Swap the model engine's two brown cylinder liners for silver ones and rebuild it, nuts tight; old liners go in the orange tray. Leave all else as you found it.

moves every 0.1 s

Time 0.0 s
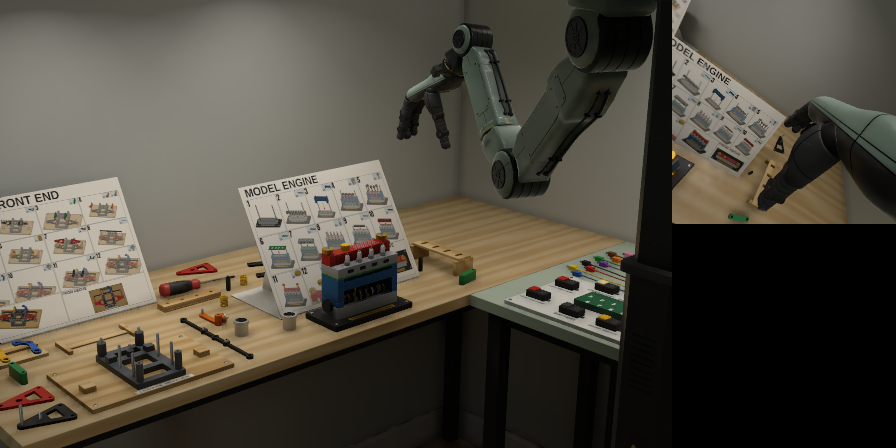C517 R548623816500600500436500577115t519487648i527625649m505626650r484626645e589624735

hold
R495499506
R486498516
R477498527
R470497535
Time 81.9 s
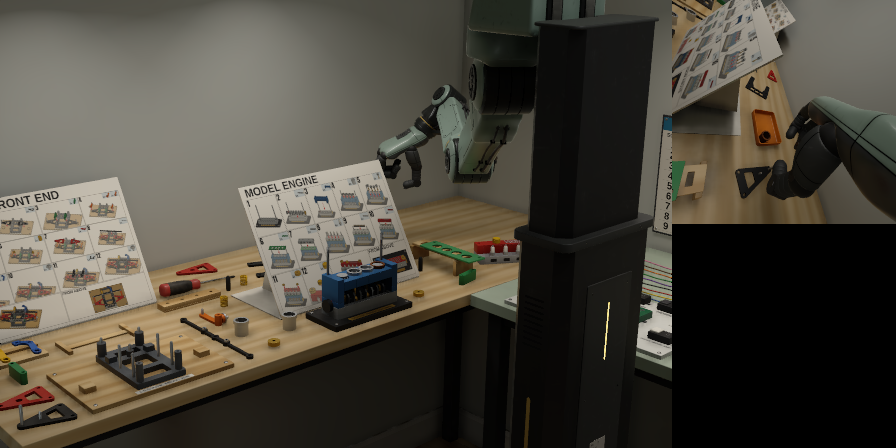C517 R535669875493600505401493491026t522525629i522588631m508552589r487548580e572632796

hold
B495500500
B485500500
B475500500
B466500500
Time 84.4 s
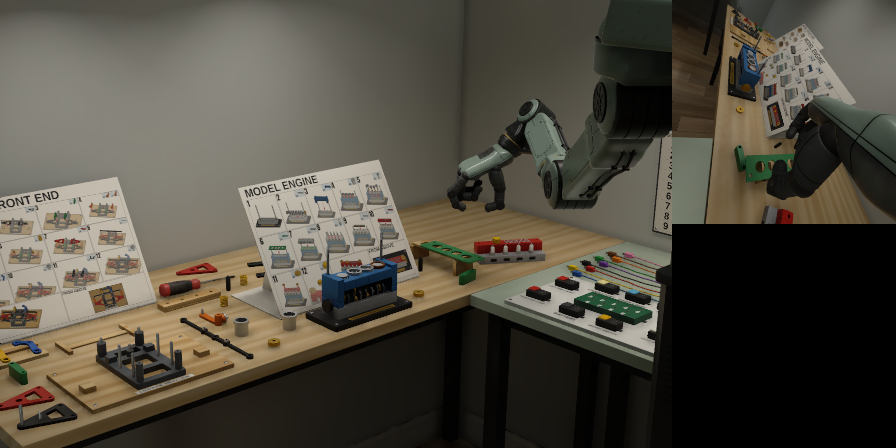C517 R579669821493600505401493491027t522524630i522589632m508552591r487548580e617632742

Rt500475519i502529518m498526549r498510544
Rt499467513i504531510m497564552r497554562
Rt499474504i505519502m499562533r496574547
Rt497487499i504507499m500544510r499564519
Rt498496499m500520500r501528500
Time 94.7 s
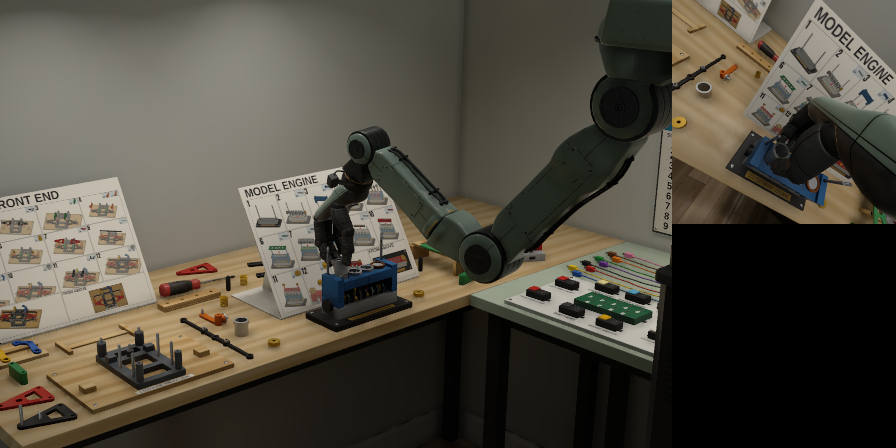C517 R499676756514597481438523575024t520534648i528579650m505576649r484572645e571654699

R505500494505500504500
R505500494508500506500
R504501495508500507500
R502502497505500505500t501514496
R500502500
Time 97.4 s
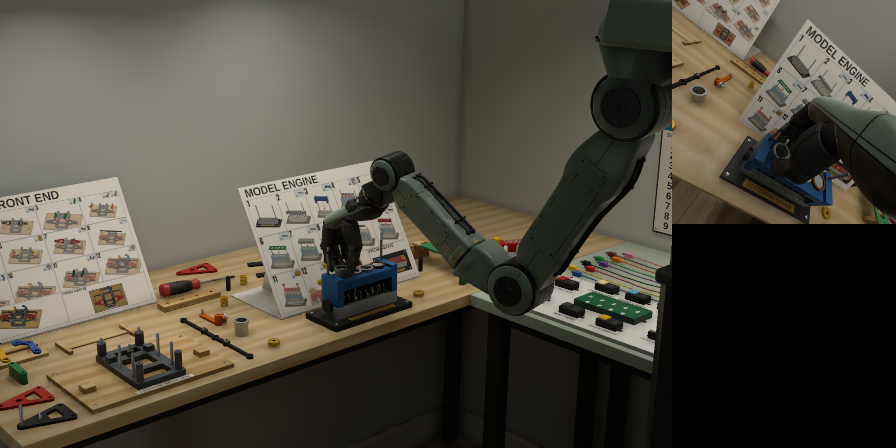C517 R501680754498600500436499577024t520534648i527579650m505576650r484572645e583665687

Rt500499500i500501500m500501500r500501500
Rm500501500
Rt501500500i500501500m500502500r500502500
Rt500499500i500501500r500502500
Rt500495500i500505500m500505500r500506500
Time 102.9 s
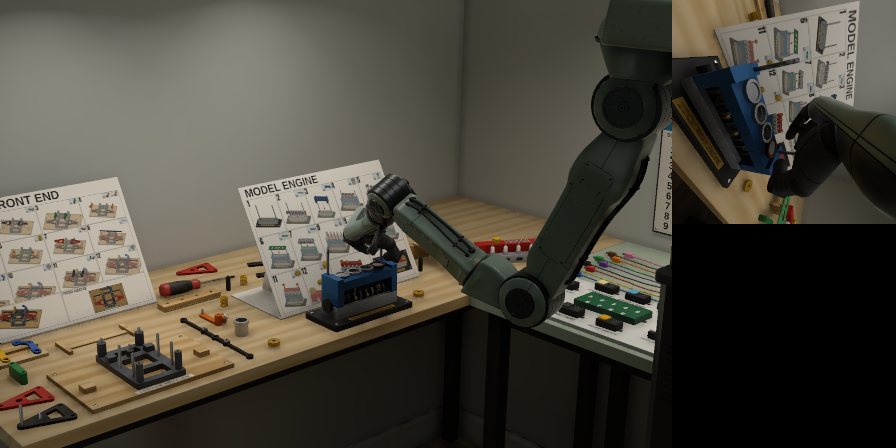C517 R521681772541576550424498565023t522527629i522586630m508552590r486548580e587669681

R500512500
R500508500
R500505500
R500505500
hold
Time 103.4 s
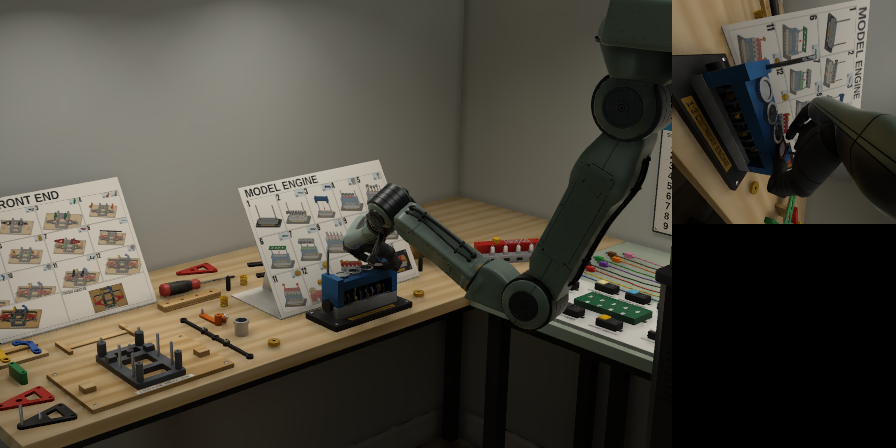C517 R521685772540576550424498565023t522527629i522586630m508552590r486548580e588669680

hold
hold
Rt500503500i500496500
Rt500505500i501495500
Ri501495500
Ri501495500
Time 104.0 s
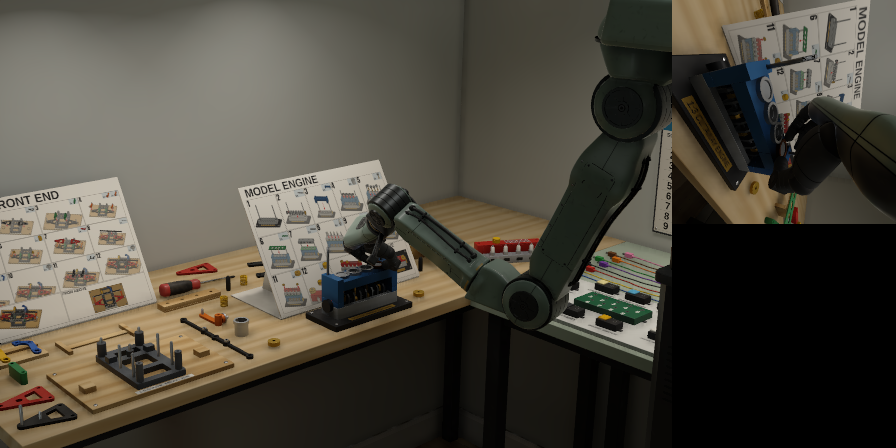C517 R521685772540576550424498565016t522531629i523581631m508552590r486548580e588669680

Rt500502500i500495500
Ri500495500
Rt500498499i500499499
Rt500501499i500498499m500500499r500500498
Rt501504498i501496498m500500496r500500496
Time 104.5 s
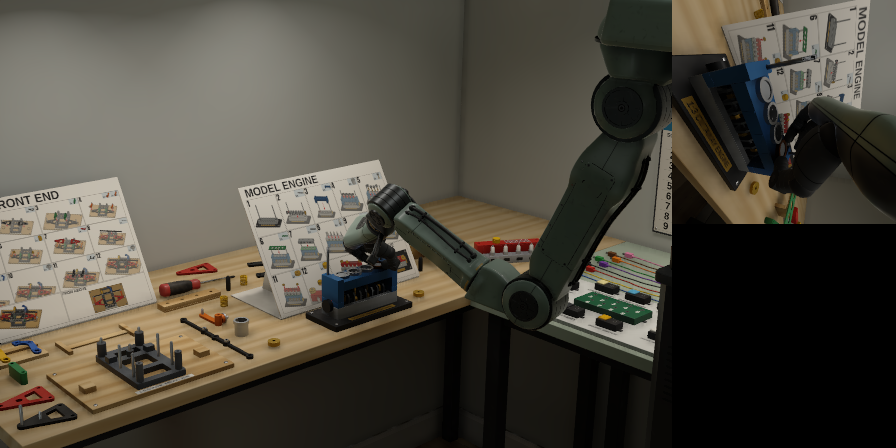C517 R521685772540576550424498565015t522531629i523578630m508552589r486549580e588669680

Rt501504499
Rt500501499i500497499m500500496r500500496
Rt500503499i501494498m500500496r500500497
Rt500504499m500500496r500500497
Ri501493498m500500496r500501497
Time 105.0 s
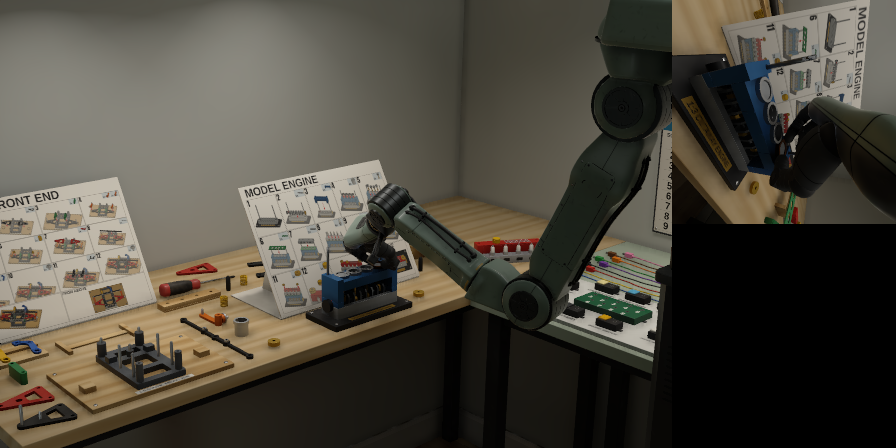C517 R521685772540576550424498565012t522533629i523578631m508552582r486549573e588669680

Rt500505498i501492497m500500497r500501497
R500499500m500501497r500501497
R500494500t501506497i502491496m500501497r500501497
R500490500
R500489500t500504498i501493497m500501498r500501498
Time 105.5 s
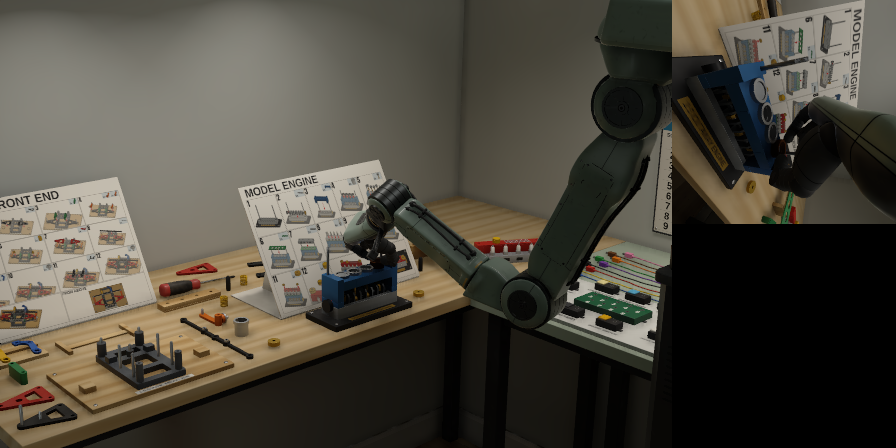C517 R521682772540576550424498564013t523533629i524578631m508553578r486550569e588669680

R500490500t500501499i501495498r500501499
R500490500
R500490500i501495498m500500501r500500501
R500490500
R501489500
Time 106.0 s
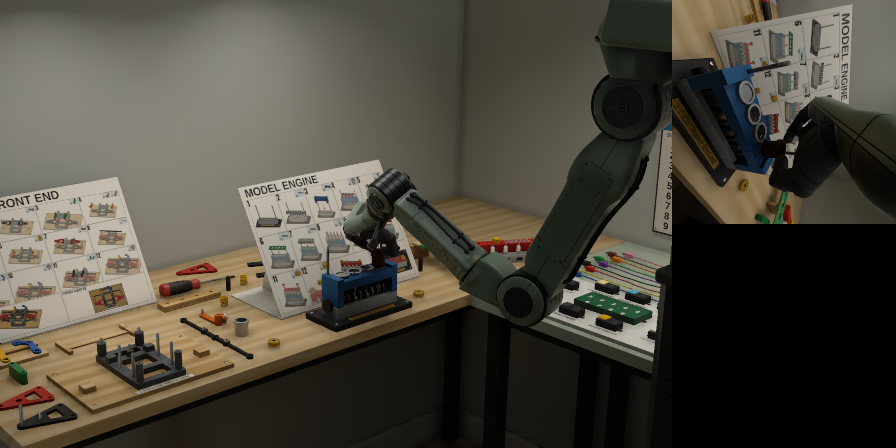C517 R521676772540576550424498564013t523533629i524577631m508554578r486551569e586668681

R500488500
R503488498500498500500
R509488494500495500500
R519489493500490500500
R528490495499485500500t499502499m500499501
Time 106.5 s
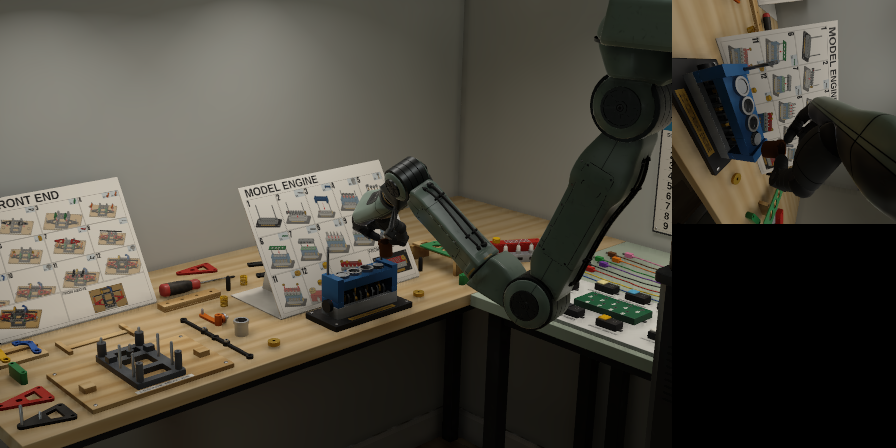C517 R525670770536576554418498558013t523533629i524577631m508554578r486551569e589670680

R533493501498483500500t499503498m500499500
R534497510498482500500t500504498i501494497m500500499r500500499
R534500519499482500500t500505498i501493497
R534503526499482500500i501492496m500501498r500501499
R533506531499482500500t500506497r500501499
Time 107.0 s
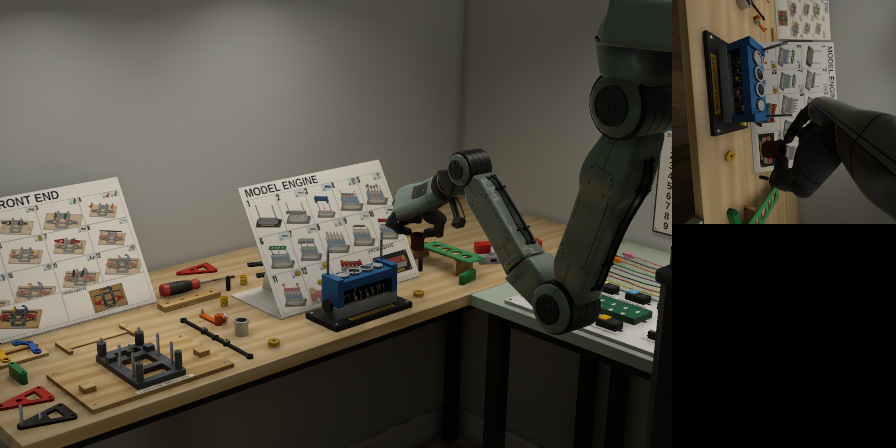C517 R544669779513578562403499523013t523533629i523577631m508554576r486551568e603673681

R532508535499482500500
R530508538499482500500
R529508540499482500500
R527507542499482500500
R524506542498482499500
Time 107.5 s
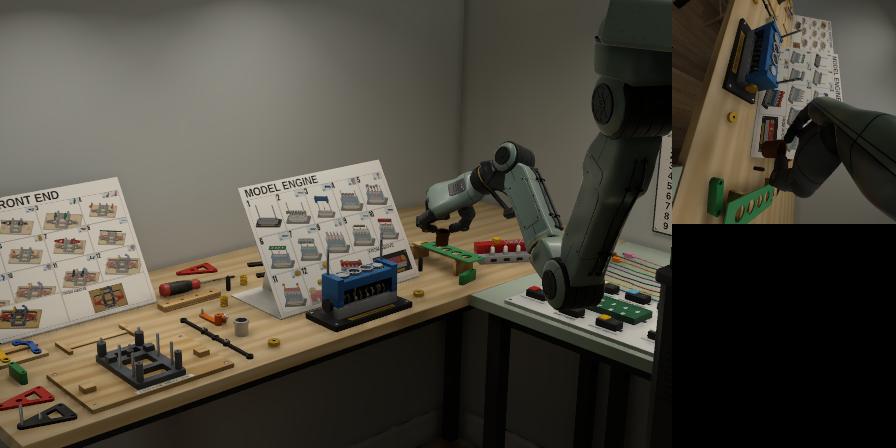C517 R559674801492579561401499488013t523533629i523577631m508554576r486552568e610668697

R521506541498482499500
R517505538499484500500
R515503535499485500500
R513502531499487500500
R510502528500489500500
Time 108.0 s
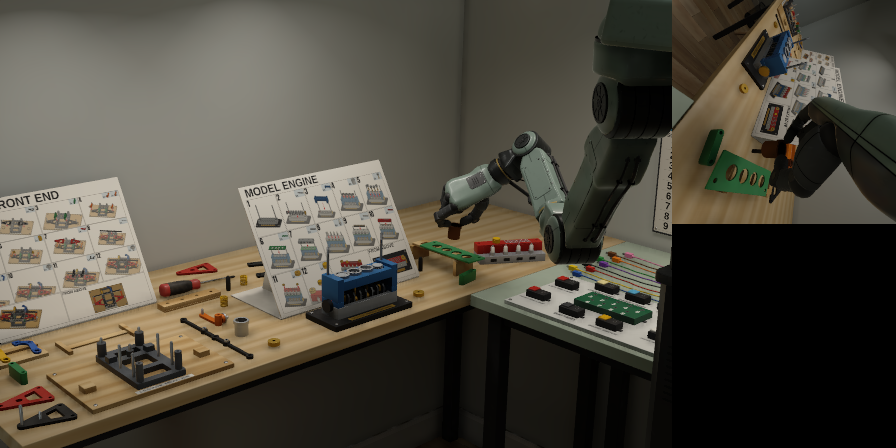C517 R567676820474580554409498459013t523533629i523577631m508554576r486552568e614654721

R508502525500490500500
R508501524499490499500
R507501522499491499500
R506501521500493500500
R505500516500494500500
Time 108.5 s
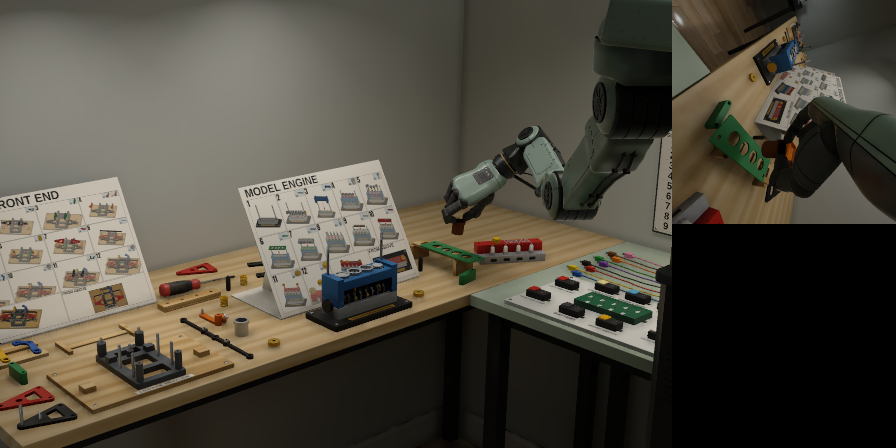C517 R570677832465580548417498444013t523533629i523577631m508554576r486552568e617637738

R502499508
hold
Rt499504497i501494497
Rt499502498i501496498
Rm500500501r500499501 B501500500
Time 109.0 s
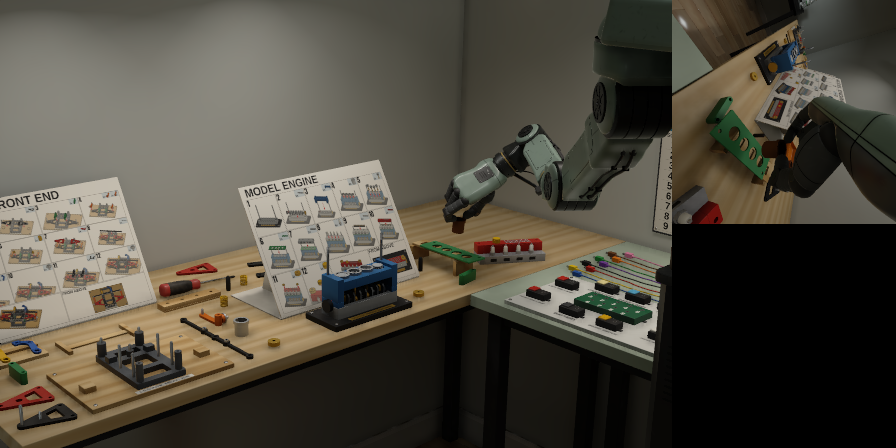C517 R571677833465581548418498443013t522533629i523577631m508554576r486552568e617632741

Rm500499502 B508500500
Rr500499502 B518500500
B528500500
R498503502 B536500500
B544500500
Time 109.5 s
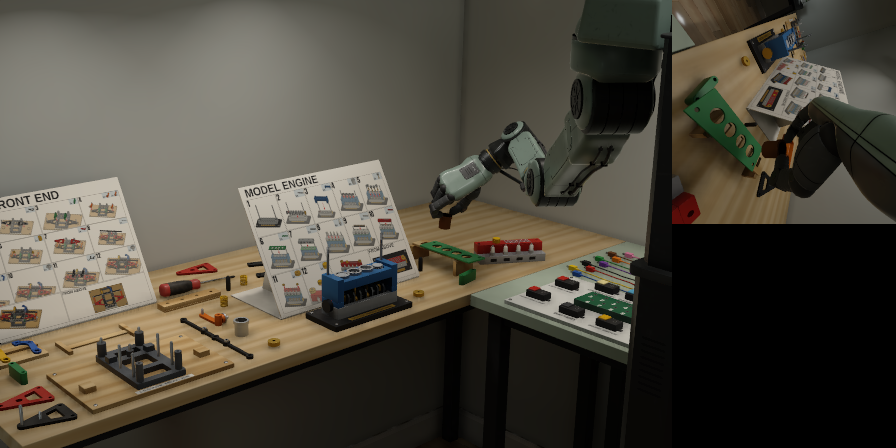C517 R562677844465581548418498443013t522533629i524578631m508553578r486551570e610633750

B550500500
B555500500
B558500500
B558500500
B557500499
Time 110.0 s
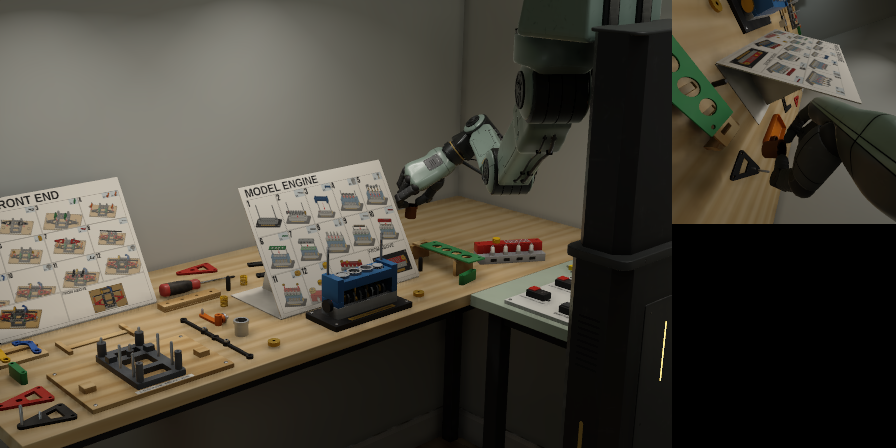C517 R542678868465581548418498443013t522533629i524578631m508553578r486551570e590633773

B554500499
B549500500
B542500500
B534500500
B525500500
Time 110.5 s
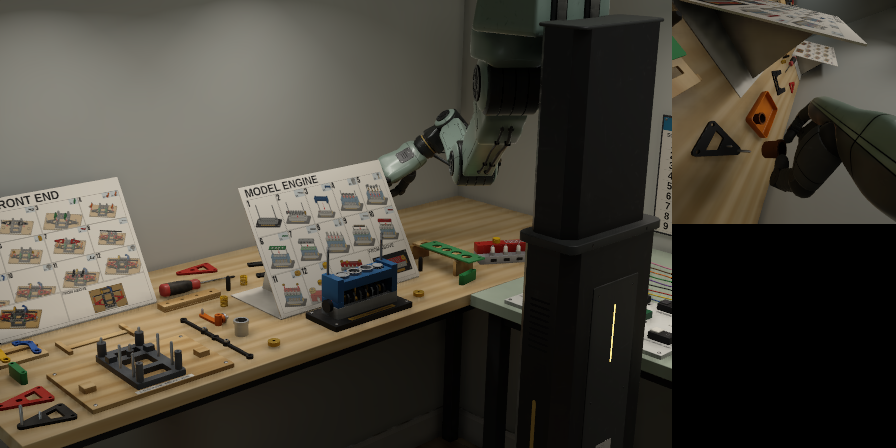C517 R527678886465581548418498443013t522533629i524578631m508553578r486551570e574633793

B514500500
hold
hold
hold
hold
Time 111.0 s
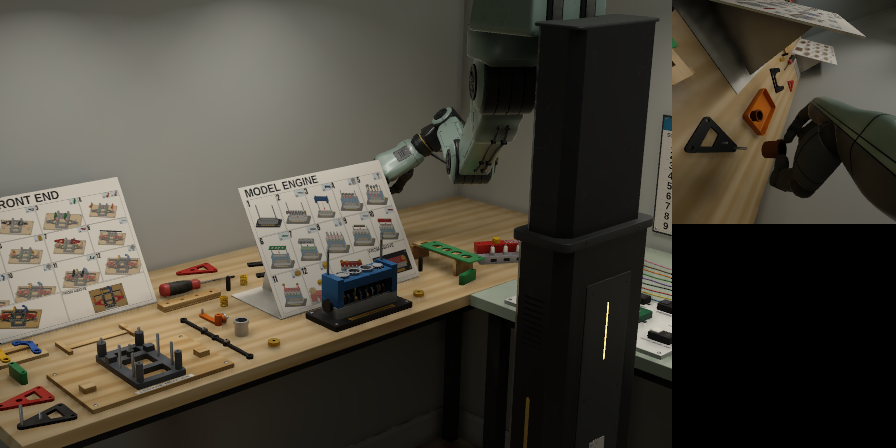C517 R526677887465581548418498443013t522533629i524578631m508553578r486551570e572633795

hold
R489505497
R479509492
R472512490499500499500
R468513490
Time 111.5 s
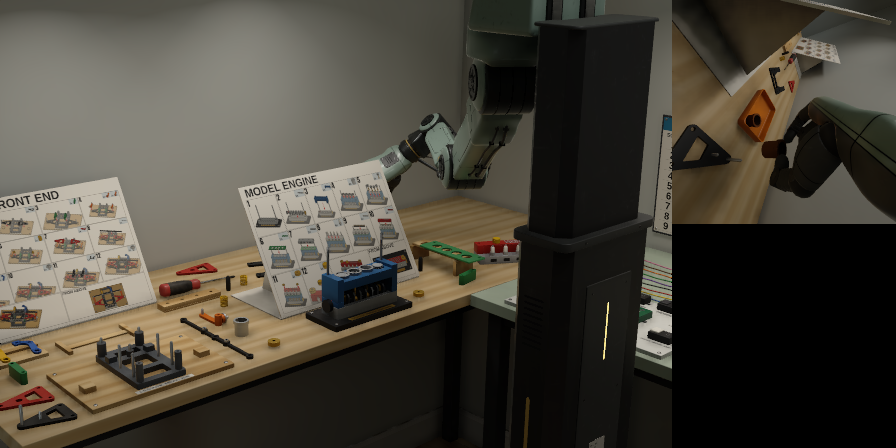C517 R517681884466581547418498443013t522533629i524578631m508553578r486551570e568635793

R467515490499500499500
R469515490
R471514490499500500500m500500501
R474515491t500503498i501494498m500501500r500500499
R482519494500500499500t500502499i501495499
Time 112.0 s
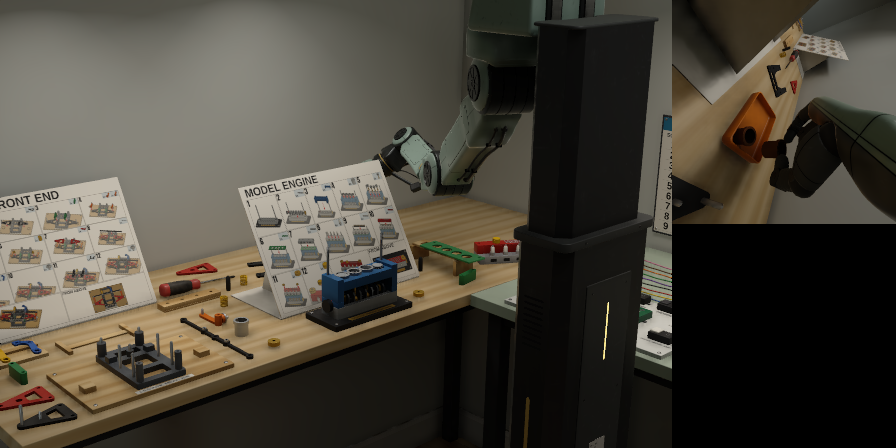C517 R501690879467582546418498443013t522533629i524578631m508554578r486551569e560638790

R491522496i501495498
R497521499t500503498i501494497
R500518500t500504498m500500499r500501499
R500512500t500503498
R500507500t500502498i501495498
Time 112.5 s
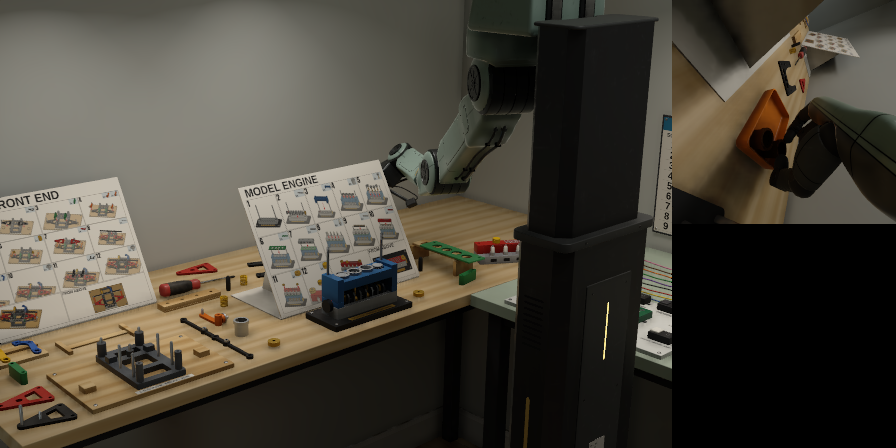C517 R499700879467583546418499443013t522533629i524577631m508554577r486552568e558637791

R500504500r500500501
R500503500m500499501r500499501
hold
Rr500499501
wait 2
Rt500501499i500498499
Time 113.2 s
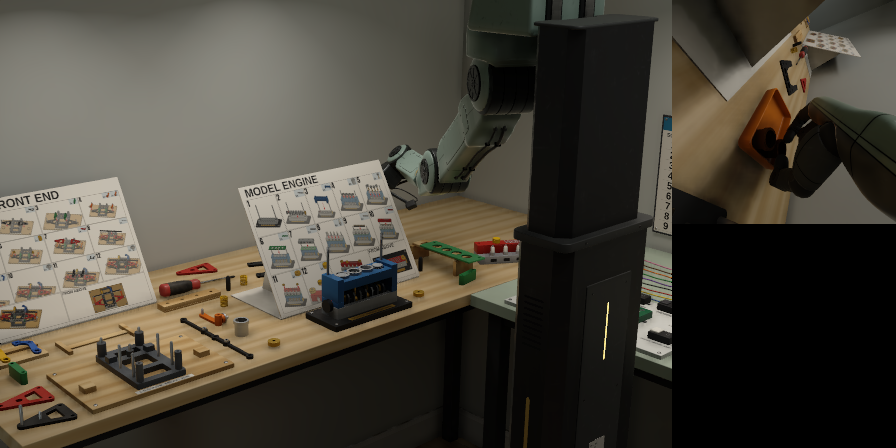C517 R499701879467583546418499443013t523533629i524577631m508553578r486550570e558636791

Rt500500501i500499500
Rt500499500i500501500
hold
Rt500498500i500502500
Rt500498500i500502500
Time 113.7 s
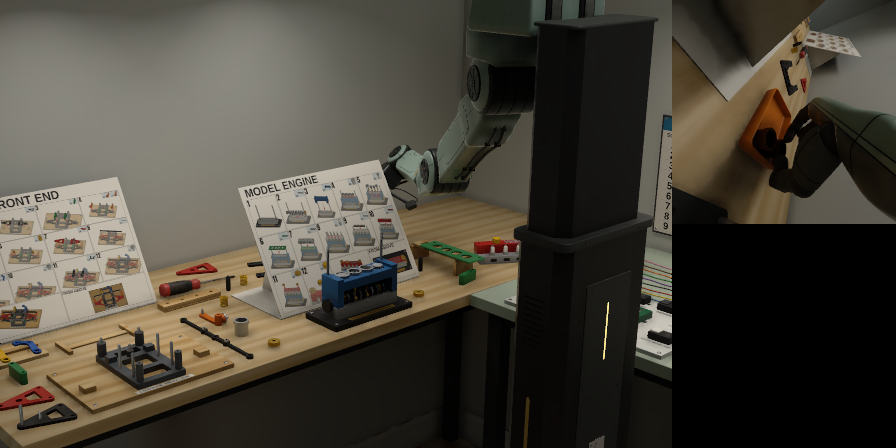C517 R499701879467583546418499443015t522532629i524579631m508553578r486550570e558637791

Rt500495500i499506500m500499503r500499503
Rt500493500i499509500m500500507r500499506
Ri499507499m500500507r500499507
Rm500500507r500499506
Rm500500505r500499504
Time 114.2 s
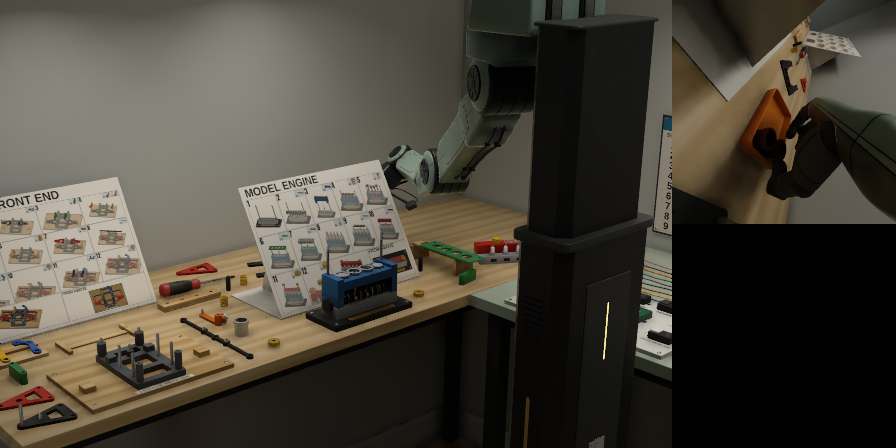C517 R499701879467583546418499443026t522524629i522588630m508552587r486549578e558637791

Rt500501500
R500496500m500500502
R500488500r500500501
R501480500
R502476500
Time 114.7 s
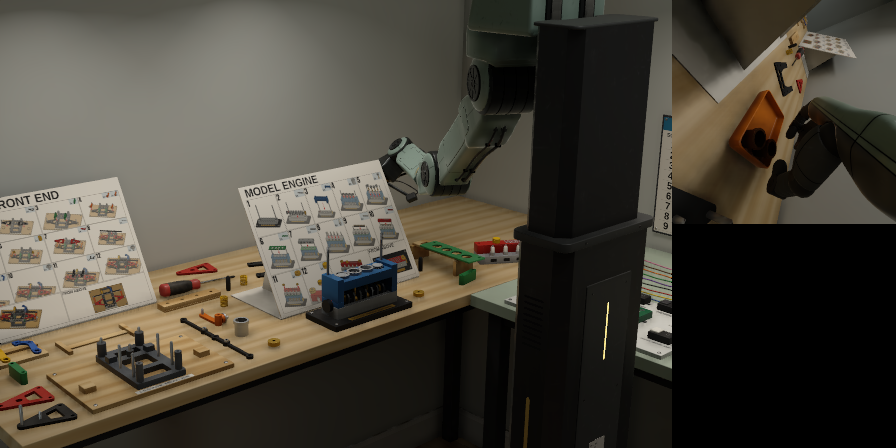C517 R499696879467583546418499443026t522525629i522588630m508552589r486548580e559638790

R508475502
R516474506
R525473509
R532472512
R536472513
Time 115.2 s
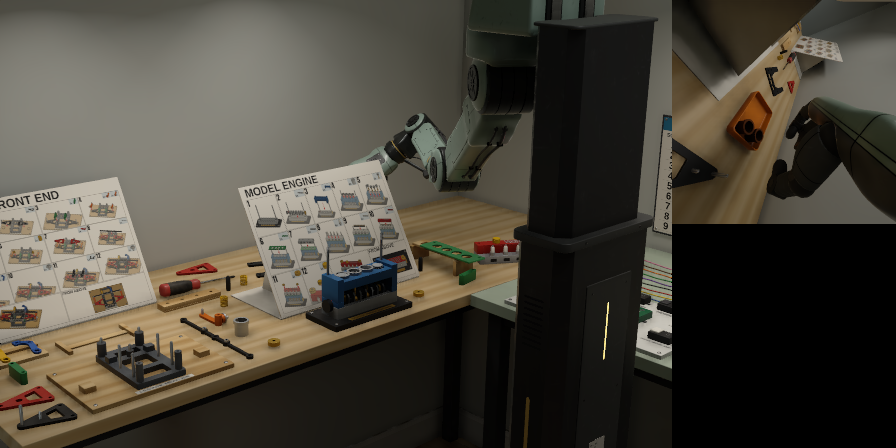C517 R510681883467582546418499443025t522525629i522588630m508552589r486548580e564636792

R536472513
R532475511
R525480509
R516488506
hold
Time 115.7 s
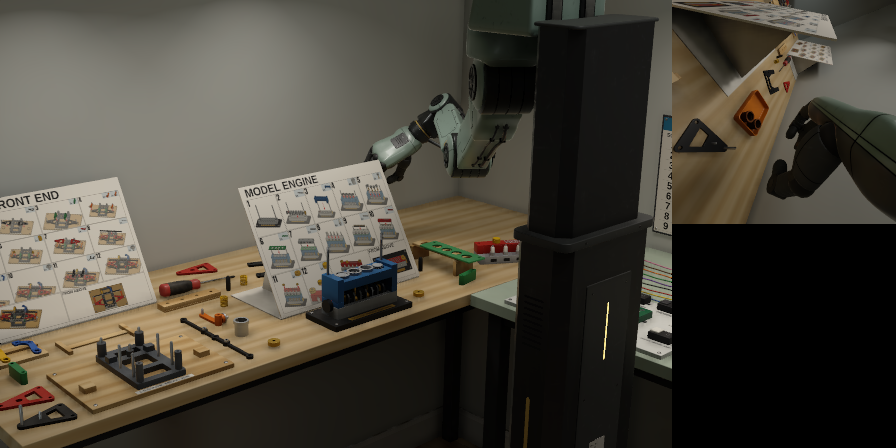C517 R526669888467582546418499443025t522525629i522588630m508552589r486548580e571629798

hold
hold
R500500500
B498500500
B490500500
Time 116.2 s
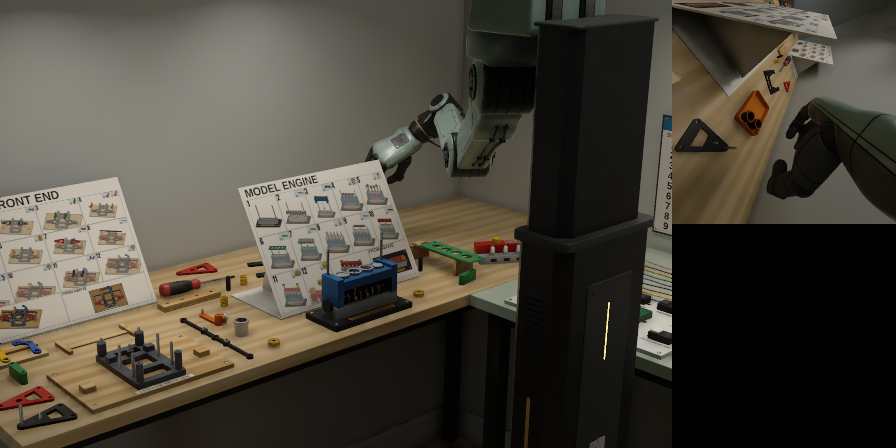C517 R526669888467583546418499443025t522525629i522588630m508552589r486548580e571629797

B480500500
B470500500
B461500500
B453500500
R501499499 B447500500
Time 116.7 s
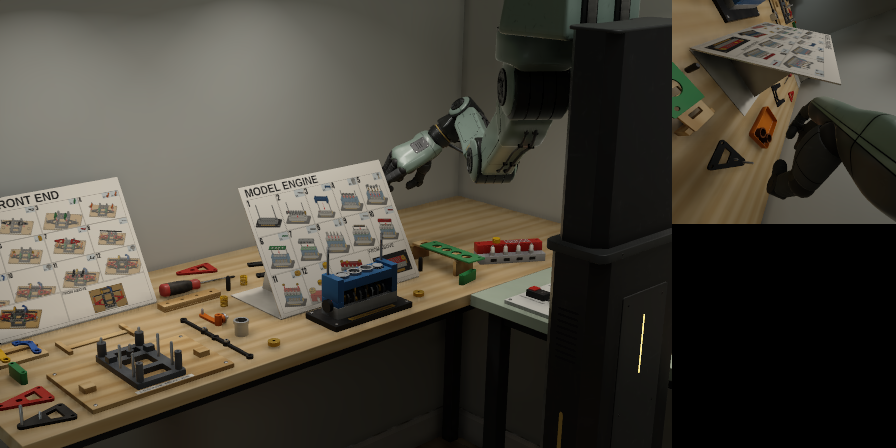C517 R539669872467583546418499443025t522525629i522588630m508552589r486548580e583629784

B443500500
B442500499
B443500499
B445500500
B449500500
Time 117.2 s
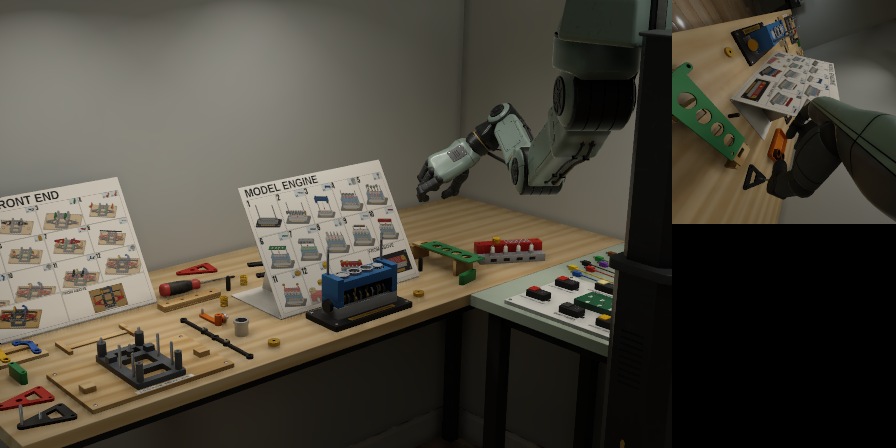C517 R558669850467583546418499443025t522525629i522588630m508552589r486548580e603629760

B455500500
B463500500
B473500500
B483500500
hold
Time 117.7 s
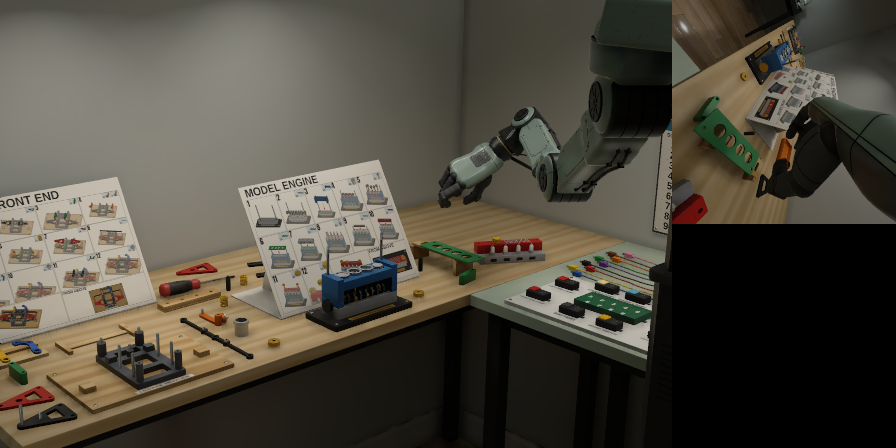C517 R570669835467582546418499443025t522525629i522588630m508552589r486548580e615629745

hold
hold
hold
hold
Ri500500501
